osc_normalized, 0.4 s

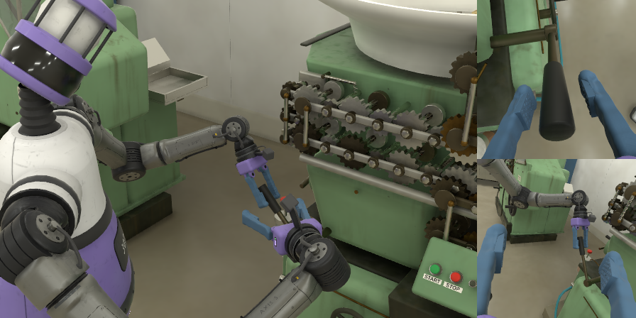R 477 -73 1021, -26 96 -7, 97 26 0, 100. L 535 355 801, 37 -40 -84, -64 -76 8, 48. Camera 290 -1140 1688, 10 89 -45, 99 -12 -1

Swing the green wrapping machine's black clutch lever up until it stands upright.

[0.000, 0.000, 0.000, 0.000, 0.000, 0.000, -1.00, -0.003, -0.002, 0.005, -0.012, -0.007, 0.000, 0.57]
